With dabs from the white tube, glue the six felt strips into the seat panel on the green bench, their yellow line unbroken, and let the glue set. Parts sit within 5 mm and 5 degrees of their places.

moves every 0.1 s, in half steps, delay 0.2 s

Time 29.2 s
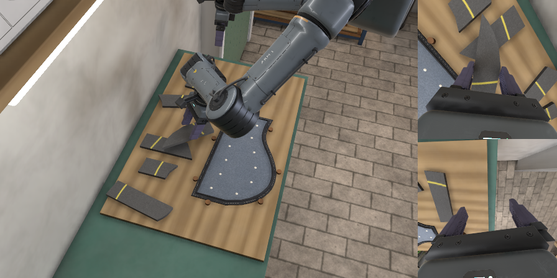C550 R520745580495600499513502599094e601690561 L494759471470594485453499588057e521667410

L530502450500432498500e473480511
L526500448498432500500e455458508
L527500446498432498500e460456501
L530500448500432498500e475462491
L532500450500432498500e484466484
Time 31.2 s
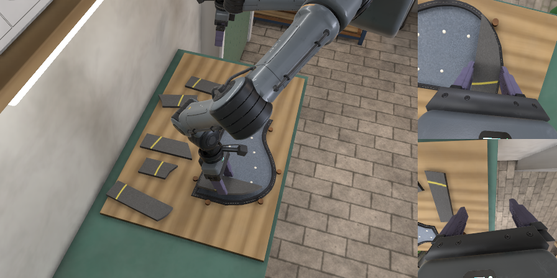C550 R520745580495600499512502599094e601690561 L524763423533594490471500404057e522641388

hold
hold
L500502500
hold
L500500500
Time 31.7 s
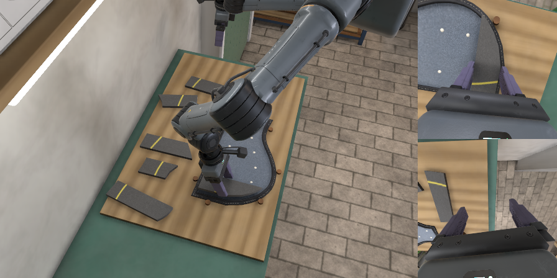C550 R520745580495600499512502599094e601690561 L524764423533594490471500404057e522642389

hold
L500500500
L500506500
L500512500
L500514500
L500514500
L500512500
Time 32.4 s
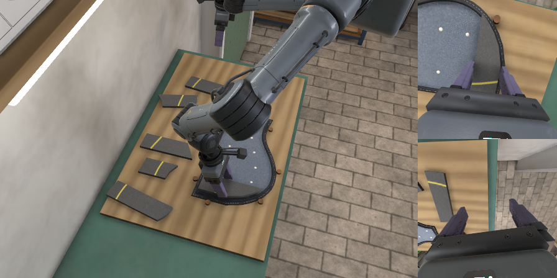C550 R520745580495600499512502599094e601690561 L524766423533594490471500404057e522643389

L500508500
hold
hold
L500500500500500500514
L500500500500500500509
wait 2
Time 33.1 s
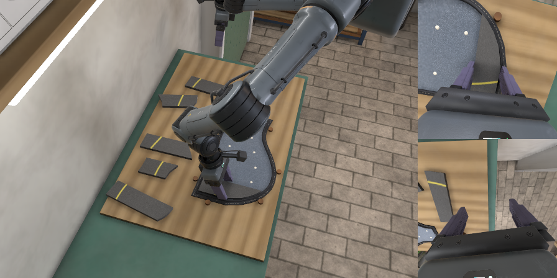C550 R520745580495600499512502599094e601690561 L524768423533594490471500404057e522645390

hold
hold
hold
L500488500
L498476498500502500510
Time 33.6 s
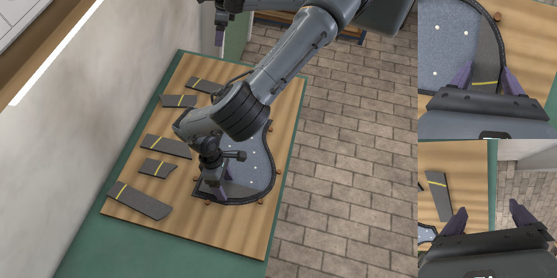C550 R520745580495600499512502599094e601690561 L524768423533594490471500404066e522645390

L489464495500512500500
L481458494500526500500
L469472492500542500500
L460492489500558500500
L456500489500564498500
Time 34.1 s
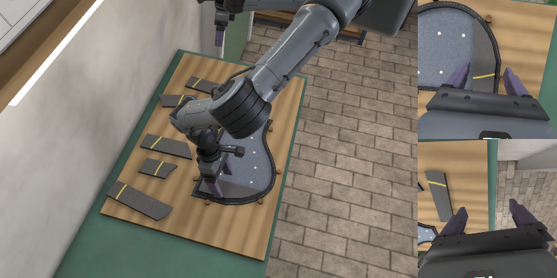C550 R520745580495600499512502599094e601690561 L519760422530594484453500412076e521640389

L454500490498566498500
L450500488498566500500
L450500488500566500500
L452500490500564500500
L452500490500564500500
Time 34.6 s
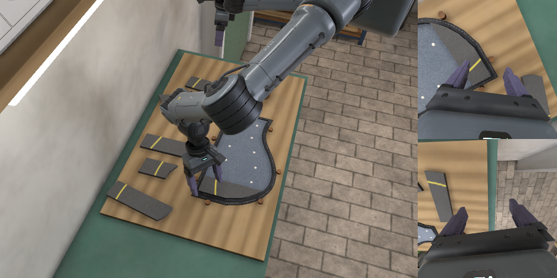C550 R520745580495600499513502599094e601690561 L506760419516594469410501457076e518643393

L450500490500566500500
L450500490498566502500
L451500492498566502500
L451498494500566500500
L451498494500566500500
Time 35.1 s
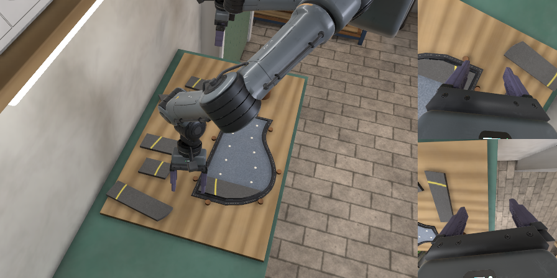C550 R520745580495600499512502599094e601690561 L493760416494594465402500519076e518641393

L451500494500566500500
L453500496500566500500
L453498496500566502500
L453498496500566502500
L453500496500566500500
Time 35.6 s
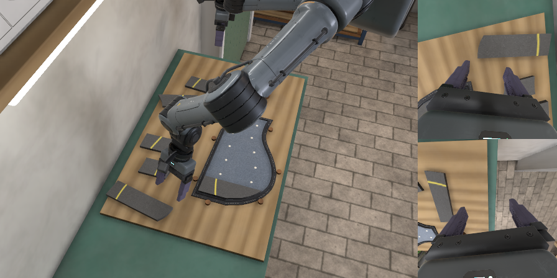C550 R520745580495600499512502599094e601690561 L479760415474593475432501573076e520636388

L453500496502566500500
L454500500502566502500
L455500498500566502500e501490496
L457498497500566500500e496490501
L456498500500566500500
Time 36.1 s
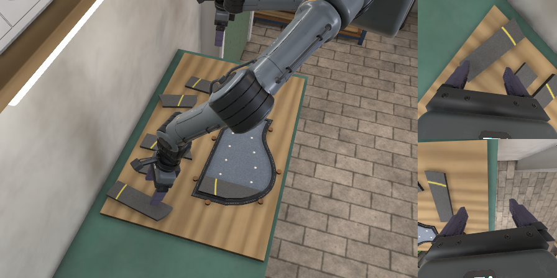C550 R520745580495600499512502599094e601690561 L467760414465593493482500598076e522633386

L460500499502564502500
L466506498502556502500
L473514497500544500500
L484520500500526500500
L494522501500510500500
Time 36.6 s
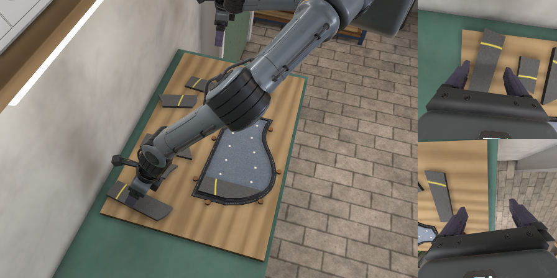C550 R520745580495600499512502599094e601690561 L456760414467593514539500592076e520633387

L502516500
L500508500
hold
L500500500
hold
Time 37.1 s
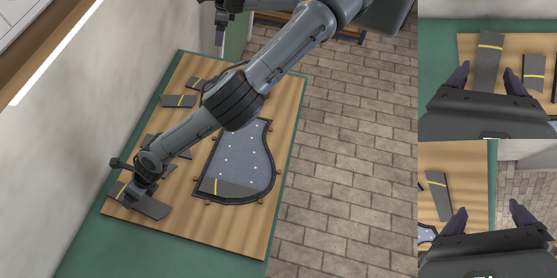C550 R520745580495600499512502599094e601690561 L455765414468593517547500588076e519637390

hold
L500510500
L502520500
L504524501
L502520500
L500512500
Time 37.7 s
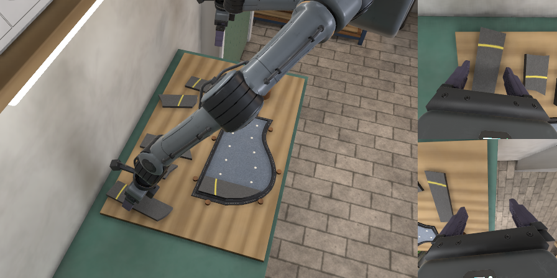C550 R520745580495600499512502599094e601690561 L455768414468593517547500589076e518640392

hold
hold
L500500500500500500460
L500500500500500500460
L500500500500500500460
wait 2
L500500500500500500460
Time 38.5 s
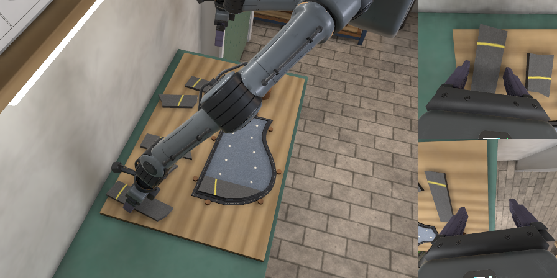C550 R520745580495600499512502599094e601690561 L455770414468593517547500589069e518641392

L500500500500500500490
L500500500500500500490
L500500500500500500490
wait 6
L500488500
L502474500
L512454502500498500500
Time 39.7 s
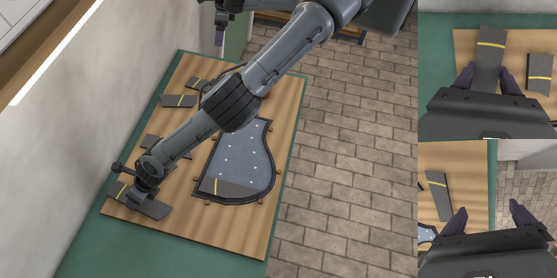C550 R520745580495600499512502599094e601690561 L455769414468593517547500589057e518640392

L530446510
L561464518500496500500
L586488529500494500500
L599500532500492500500
L597502532502492500500
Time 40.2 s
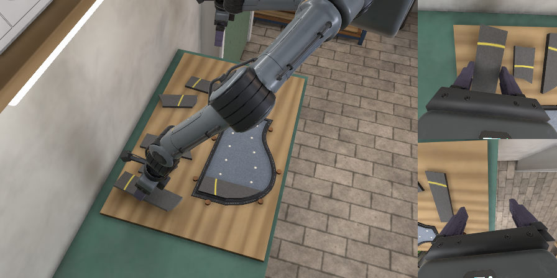C550 R520745580495600499512502599094e601690561 L468759418467593515544501590057e524630383

L597500530502494500500
L597500530500494500500
L597502532500494500500
L597500532500494500500
L599500530500492500500
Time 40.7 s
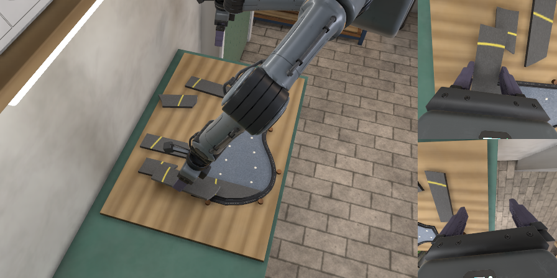C550 R520745580495600499513502599094e601690561 L495759426466593513537500593057e528627380

L597500530500492500500
L597502532500494500500
L593502530500494500500
L580508524500494500500e496540515
L561516518500496500500
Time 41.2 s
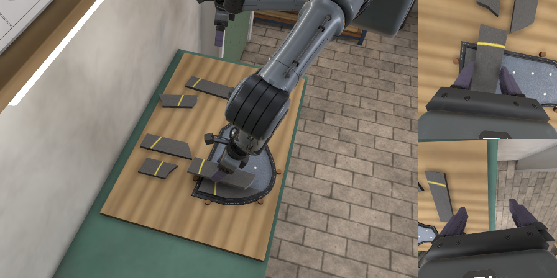C550 R520745580495600499513502599094e601690561 L522759435465593511531501595057e529633380

L532522512
L512524502
L502516500
hold
L500502500
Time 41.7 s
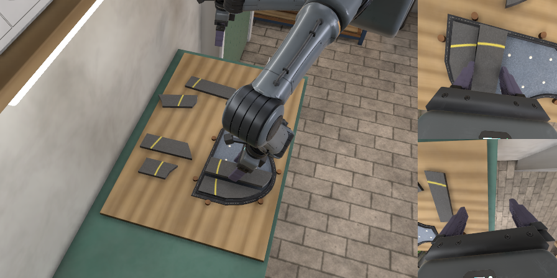C550 R520745580495600499513502599094e601690561 L531764437465593510529501596057e528641384

hold
L500502502
hold
L500500500
hold
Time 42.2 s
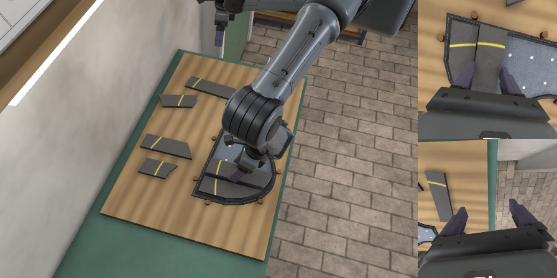C550 R520745580495600499512502599094e601690561 L531765437465593510529501596057e528642384

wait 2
L498504498502498500500
L498508496
L499508496
L499508496
L498506496
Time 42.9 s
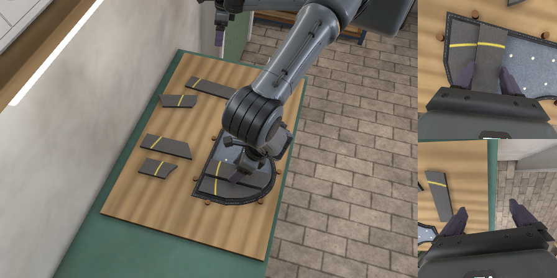C550 R520745580495600499512502599094e601690561 L531766437465593511528500596057e528642384

L498504496
L500506498494500501500
L500508500488500502500
hold
hold
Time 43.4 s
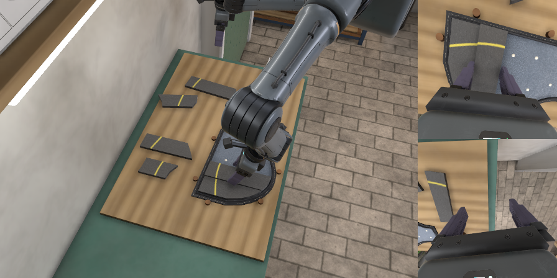C550 R520745580495600499512502599094e601690561 L530768436465593507529504596057e528644385

L500500498
hold
hold
L500500500498498500500
L500500500498500502514
L500500498500500502509
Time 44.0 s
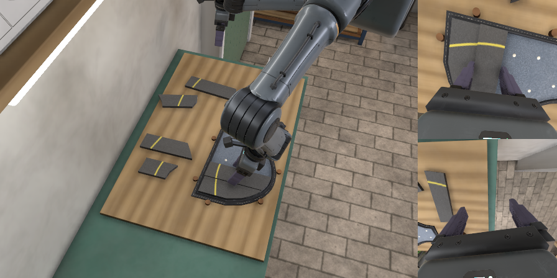C550 R520745580495600499513502599094e601690561 L530768436464593506529505596057e527645386

hold
hold
hold
L500500500
L500494502
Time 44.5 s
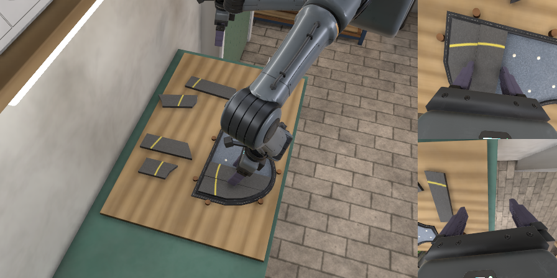C550 R520745580495600499512502599094e601690561 L530768436464593506528505596066e528645386

L500484502502500498500
L498470512506500497510
L494458529508500497500
L489464556506502499500
L484482583504502499500
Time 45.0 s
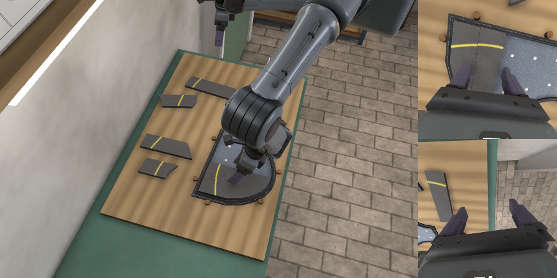C550 R520745580495600499512502599094e601690561 L530764437465593507528503596066e528642384

L482496599502502498500
L479500602
L478500600500502500500
L480500599500504500500e471546560
L480500599
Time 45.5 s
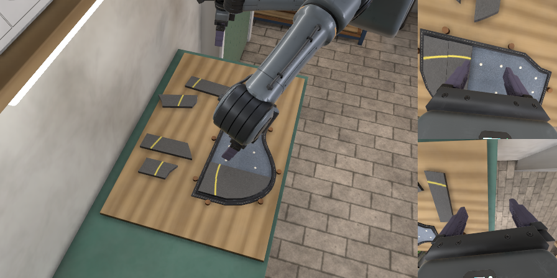C550 R520745580495600499513502599094e601690561 L525759462466593511530500595076e522650393

L478500600500502498500
L480502597498502498500
L480502597498502500500
L480500599500504500500
L480500599
